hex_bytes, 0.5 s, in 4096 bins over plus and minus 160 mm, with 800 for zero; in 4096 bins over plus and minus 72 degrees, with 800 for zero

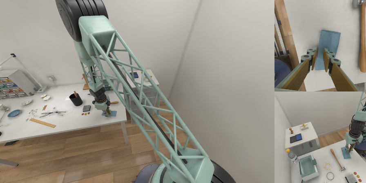R -296 799 536, 1 100 6, 10 -6 99, 22. Camera 829, 0 67 74, 100 0 0

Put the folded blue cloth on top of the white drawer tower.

7FB7FF864800800800DF4
